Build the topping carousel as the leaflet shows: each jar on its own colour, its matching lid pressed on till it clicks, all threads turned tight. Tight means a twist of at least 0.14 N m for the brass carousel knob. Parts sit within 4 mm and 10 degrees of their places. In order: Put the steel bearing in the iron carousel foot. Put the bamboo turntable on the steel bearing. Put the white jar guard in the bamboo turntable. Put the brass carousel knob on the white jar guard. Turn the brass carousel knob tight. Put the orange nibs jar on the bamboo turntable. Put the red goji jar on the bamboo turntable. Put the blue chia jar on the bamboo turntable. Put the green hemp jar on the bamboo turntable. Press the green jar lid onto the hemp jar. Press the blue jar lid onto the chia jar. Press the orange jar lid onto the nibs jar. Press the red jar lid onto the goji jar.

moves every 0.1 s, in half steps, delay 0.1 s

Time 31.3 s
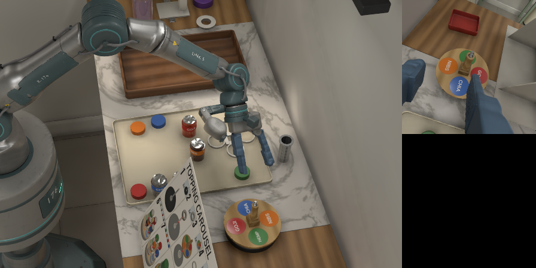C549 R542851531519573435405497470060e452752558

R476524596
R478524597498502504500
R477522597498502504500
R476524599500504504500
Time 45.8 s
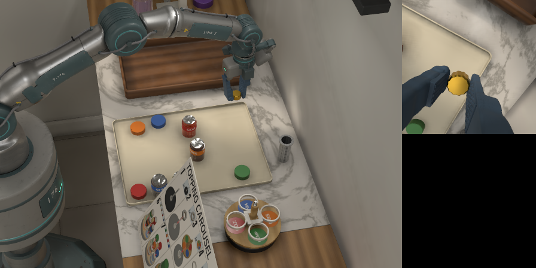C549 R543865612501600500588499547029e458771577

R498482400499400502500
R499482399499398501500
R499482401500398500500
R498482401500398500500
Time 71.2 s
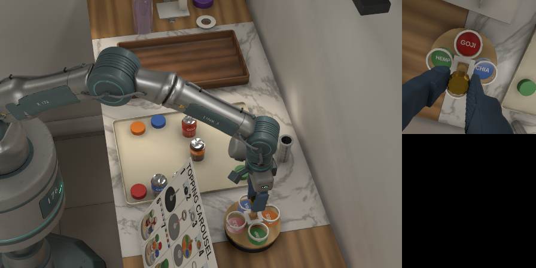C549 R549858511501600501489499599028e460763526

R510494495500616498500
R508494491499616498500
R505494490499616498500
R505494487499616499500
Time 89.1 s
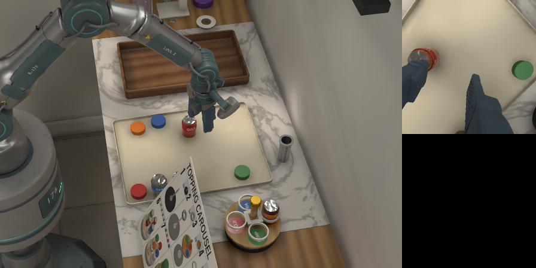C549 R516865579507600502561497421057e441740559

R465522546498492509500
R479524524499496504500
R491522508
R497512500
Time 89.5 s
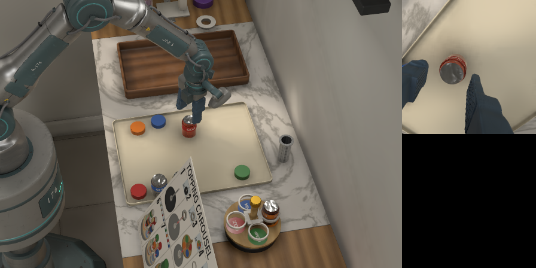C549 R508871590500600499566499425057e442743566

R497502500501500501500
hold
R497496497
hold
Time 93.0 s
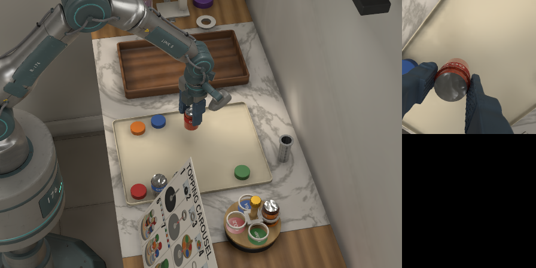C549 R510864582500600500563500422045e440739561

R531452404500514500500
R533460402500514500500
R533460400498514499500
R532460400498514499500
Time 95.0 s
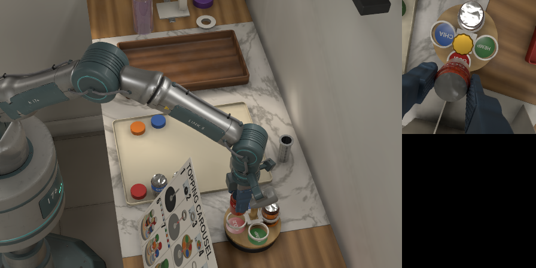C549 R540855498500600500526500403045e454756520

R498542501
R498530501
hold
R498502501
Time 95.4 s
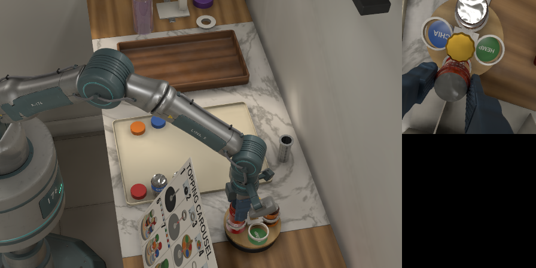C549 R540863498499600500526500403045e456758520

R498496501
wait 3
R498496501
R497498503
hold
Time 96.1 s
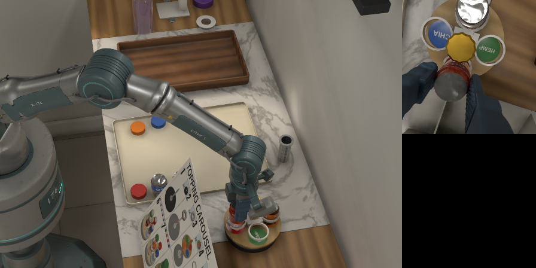C549 R540863499500600500526500403045e456759520

hold
hold
R498508501
R498522501
R498532501
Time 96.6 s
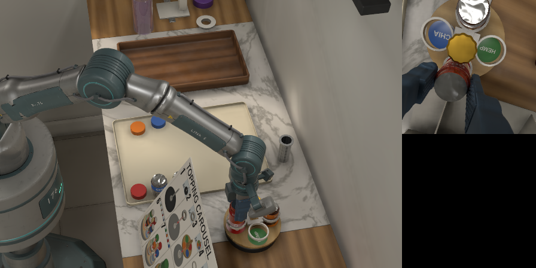C549 R539864499500600500526500403045e456759520

R498534501
R498530501
R498522501500500500510
R498510501501500498508
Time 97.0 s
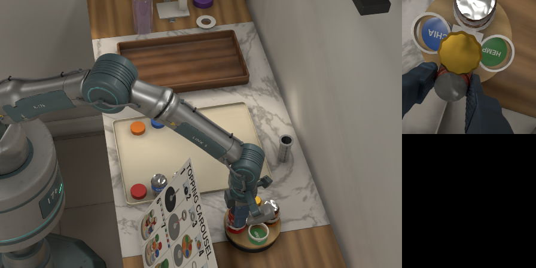C549 R540872499499600500526500403045e458763519

hold
hold
hold
hold
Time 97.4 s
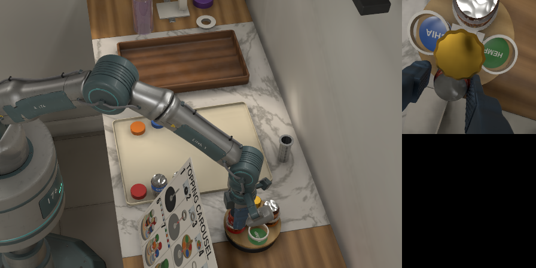C549 R539873499500600500526500403053e458763519

R499478498
R499454496
R499426498
R498408499
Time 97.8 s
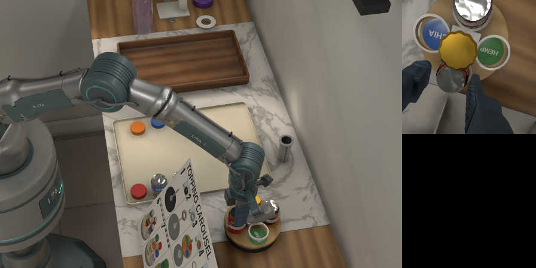C549 R540867498500600500526500403053e457761519

R500396500
R499392502
R498392501499500502500
R495390503499496502500
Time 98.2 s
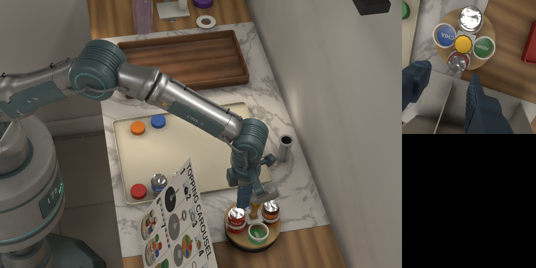C549 R540844499500600500526500403053e452753521

R490392508500488500500
R479398515500476500500
R461424532499450502500
R443456549499424502500
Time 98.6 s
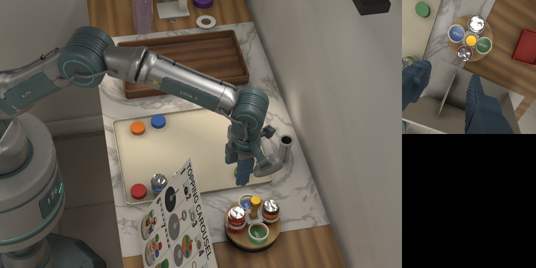C549 R537822501500600500540500408053e446745523

R431482559500410500500
R427494560500404500500
R424498559501402501500
R425500561501402502500
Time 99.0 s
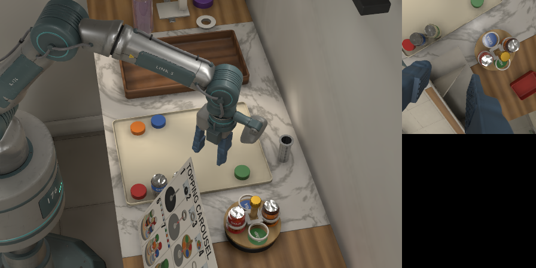C549 R522819513501600499589499455053e433732530

R427500561501402502500
R426500561500402502500
R426500560500402502500
R425500561502400502504
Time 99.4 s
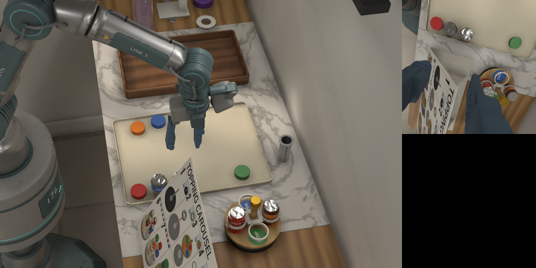C549 R506820527501600499596499528053e418723536

R426500561501400503500
R428504556501406503500
R443532545501426501500
R461564531501448502500
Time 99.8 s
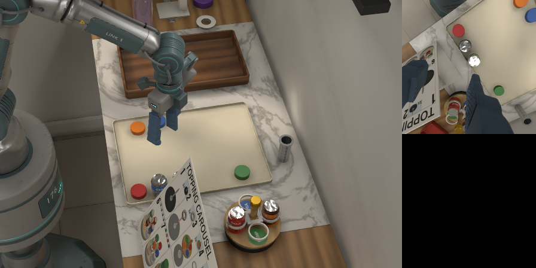C549 R489823540502600499549500587057e404717541

R478580517501468502500
R484580509501484502500
R489578504501492502500
R491574504502494499500
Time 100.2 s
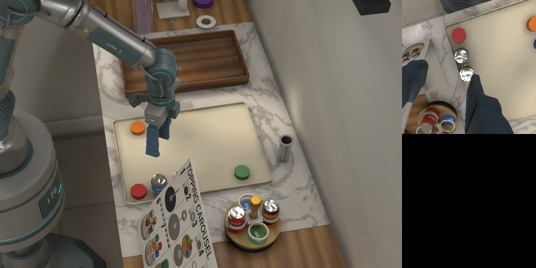C549 R486839543500600500534500594057e408718542

R494572502502496499500
R494570502
R496568501
R498564501499498498500
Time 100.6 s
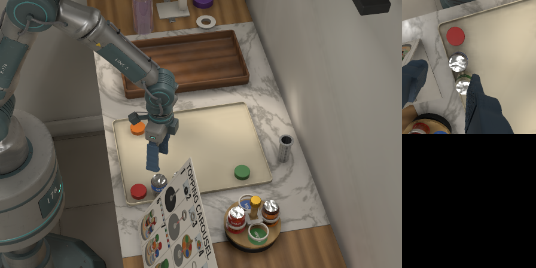C549 R485856544500600500532500595057e418723542

R496562499
R496556499
R498542501
R498528501
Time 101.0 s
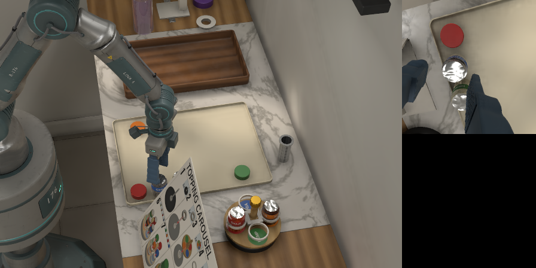C549 R485869544500600500531500595057e428728542

R497514499
hold
hold
hold
hold
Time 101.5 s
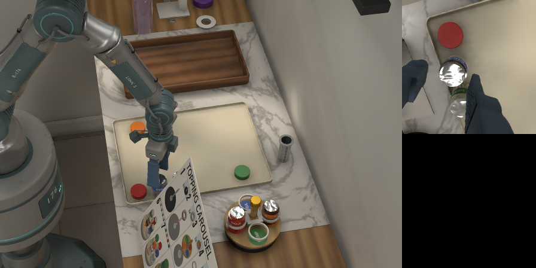C549 R485872544501600500531500595057e431730542

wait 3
R499512498
R499526496500502500500
R499532496
R499532496
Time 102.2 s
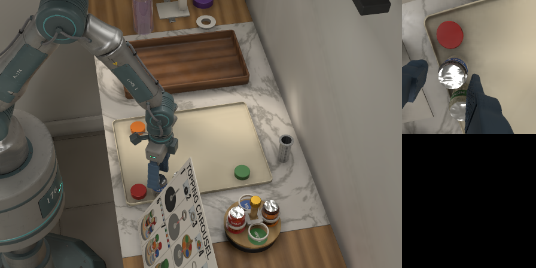C549 R485876543500600500532500595057e434733542

R497526497
R497518497
R497508497
hold
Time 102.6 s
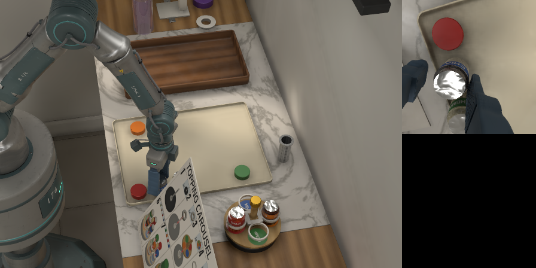C549 R485881543500600500532500595057e437735542

hold
R498496501502500499484
hold
R497498499500500500500
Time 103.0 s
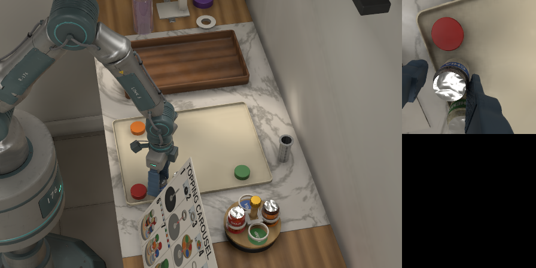C549 R485882543501600501532499595057e437735542

hold
hold
hold
hold
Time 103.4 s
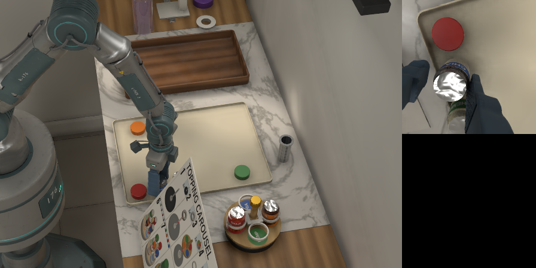C549 R485882542500600500532500595048e438735542

hold
hold
R498498501500500500494
hold
hold
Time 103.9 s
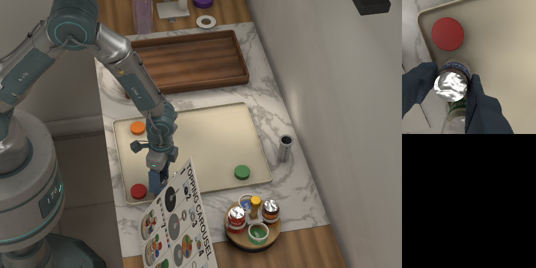C549 R485882543500600500532500595045e438735542

R497476499
R497452499
R497424499
R499406498
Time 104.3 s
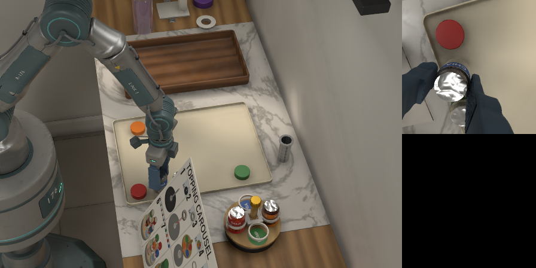C549 R485875543501600500532499595045e434732542

R505394496500502500500
R509390495500504500500
R515390495500508500500
R521392493501510502500
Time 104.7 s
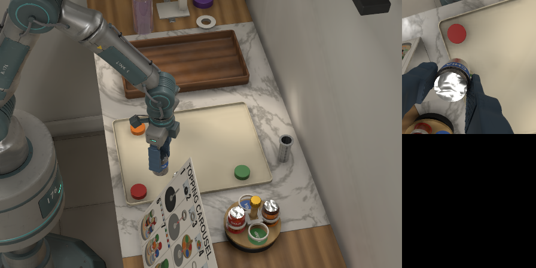C549 R487849542501600501535499594045e416722541

R532396488499512503500
R541402484498518501500
R555410481500524500500
R569420476500528500500
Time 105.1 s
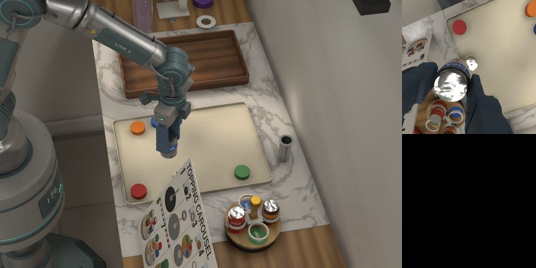C549 R495830539500600500545500589045e412720541

R582438472499534498500
R592456470499540498500
R596476469499542498500
R599490466500542497500
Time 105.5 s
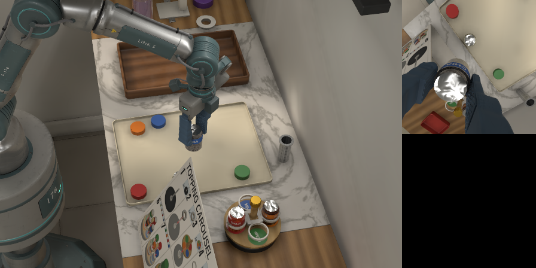C549 R514818533500600500567500574045e421724539

R596504466500542497500
R590516469500540497500
R583530471500536497500
R572542474499532497500
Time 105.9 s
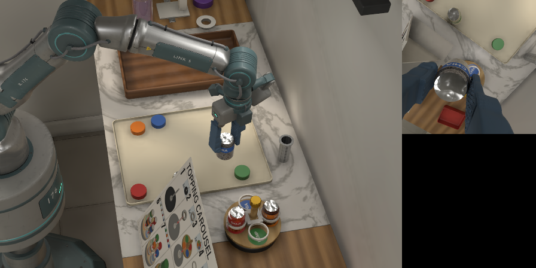C549 R537821526500600501588500547045e444741534

R560552480499526497500
R549560483498520499500
R536564486498516499500
R527566490499512497500
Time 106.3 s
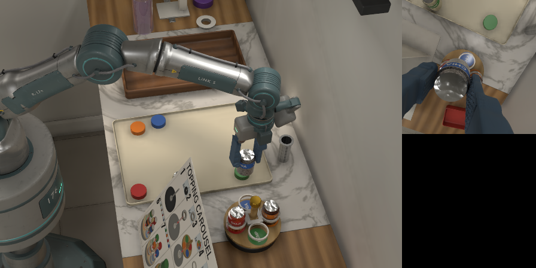C549 R549834522500600500595500531045e455755532

R517564493501508498500
R510562495501506498500
R505562497501504498500
R502558499
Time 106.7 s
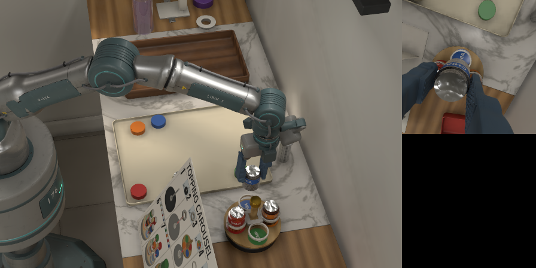C549 R552849521501600500596499526045e460762531

R500556500500502500500
R498552499
R496542499
R496528499
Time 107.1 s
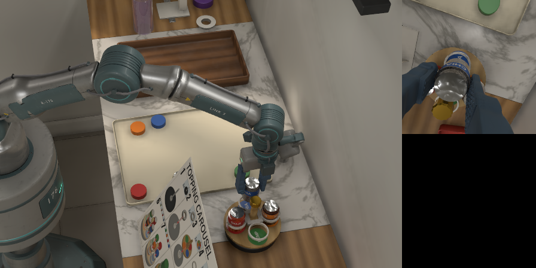C549 R553860521500600500597500525045e462765531

R496512499
hold
hold
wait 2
R496510501
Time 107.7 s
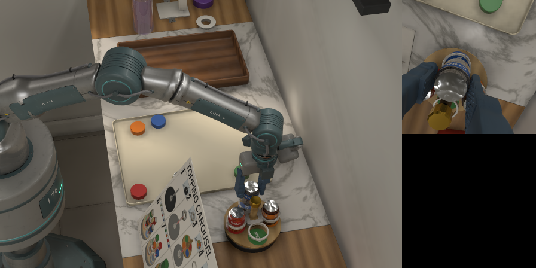C549 R553863520501600500597499525045e463767530

R493524502
R493532502
R496532501
R496530499
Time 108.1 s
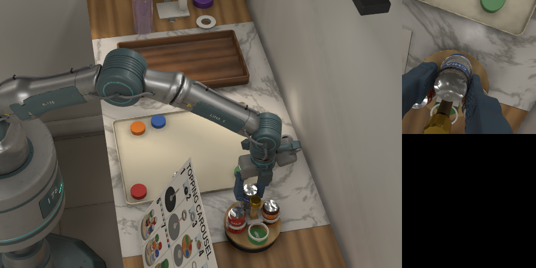C549 R552867521501600500597499525045e464768530

R498524499500498500510
R498512499500498500508
hold
hold
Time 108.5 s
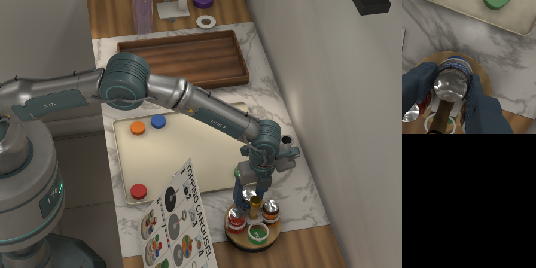C549 R552873521500600500597500526051e465771530

R496498499
hold
hold
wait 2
R500476500
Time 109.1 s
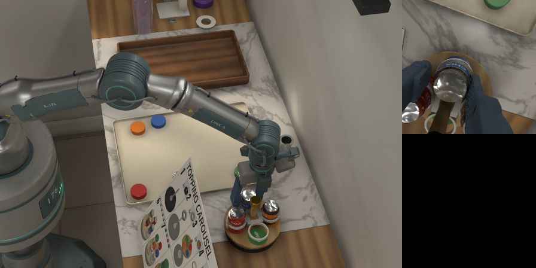C549 R552873521500600500597500526053e465771530

R502452501
R501426502
R498408501500498500500
R489396503500484500500
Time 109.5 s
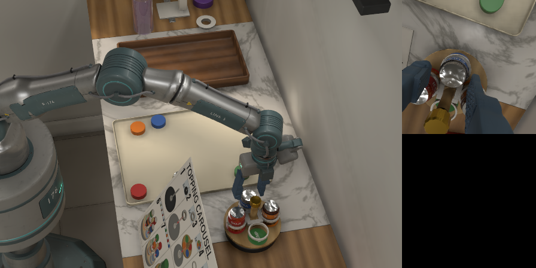C549 R553862521501600500596499526053e463768531

R476402506500466500500
R458434512499438502500
R444470516499412502500
R439492517499402502500
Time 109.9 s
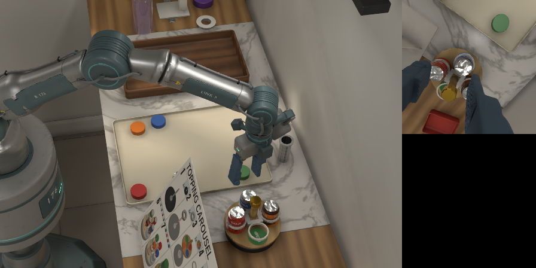C549 R545845523501600500575500566053e454752533

R437496517502400501500
R437498517501400502500
R437498517501400502500
R437498518501400502500
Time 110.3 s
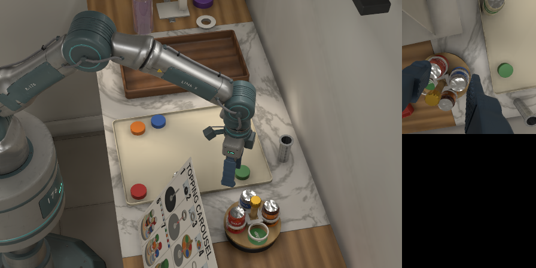C549 R533845526501600500518500598053e447744534

R437498518498400502500
R438498518497400506500
R437498517495402509500
R438498515490402511500
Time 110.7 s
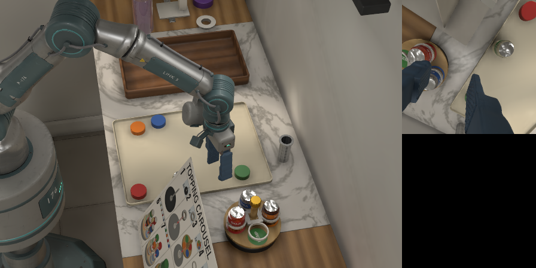C549 R518845531498600498438501578053e436734537

R439498513483402512500
R440498510476404513500
R442496511469406511504
R444496510463408505500
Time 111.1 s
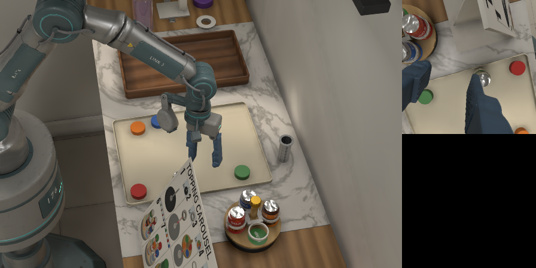C549 R507845533497598482403502525053e431730541

R449498509461412499500
R454516508462420496500
R462540508467430492500
R477562507479454495500
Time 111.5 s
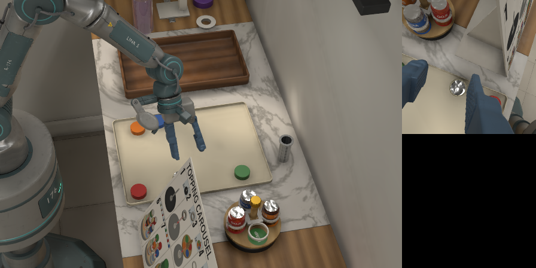C549 R495850535522588458411501455057e419723550

R487570505488476496500
R493570500496490500500
R496562499498496499500
R497546498
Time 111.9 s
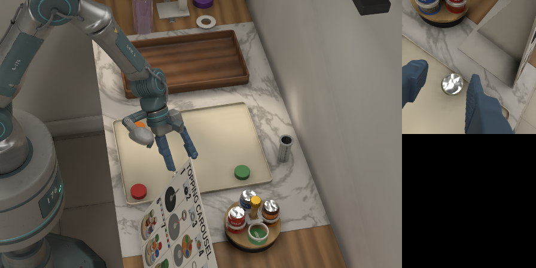C549 R494864536528585456416499445057e425728553

R496530499
R496512499
hold
hold
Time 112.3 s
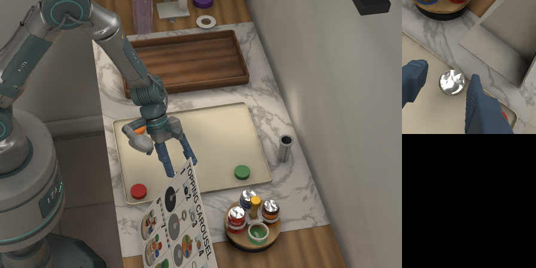C549 R494870536528585455416499445057e431732555

hold
hold
R502508489
R505522482
R506532485
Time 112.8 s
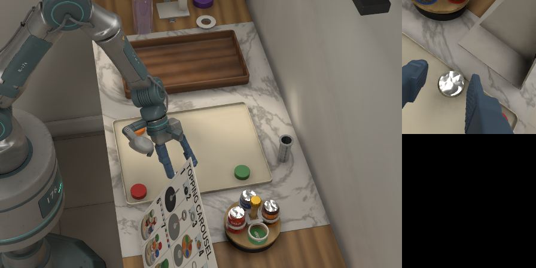C549 R494871535528585455416499445057e432732554

R502534494
R498528499501500498500
R499520502
R500510500
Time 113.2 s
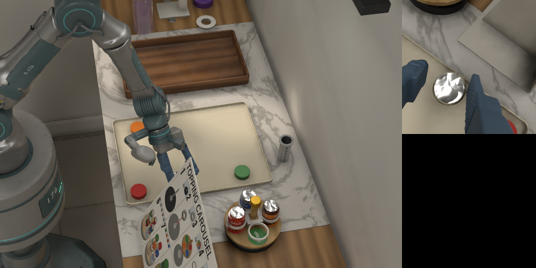C549 R495879534529585456416500445057e439737554

hold
hold
R496496499500500500484
hold
hold
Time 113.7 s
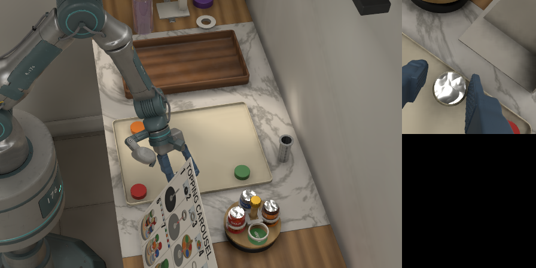C549 R495879534529585456416500445057e439738555

hold
hold
hold
R499476497500500500494
R499452497
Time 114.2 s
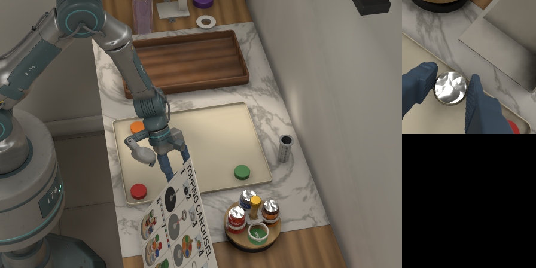C549 R495879534529585456416500445045e439738555

R497424498
R497402498
R498390499
R501388498
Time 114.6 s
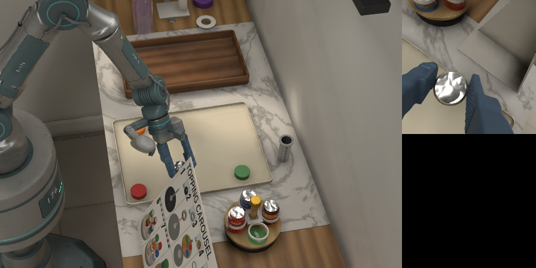C549 R495864534529585456416500445045e428729552

R503388495
R506390492500502500500
R514392486500504500500
R527396477498506499500
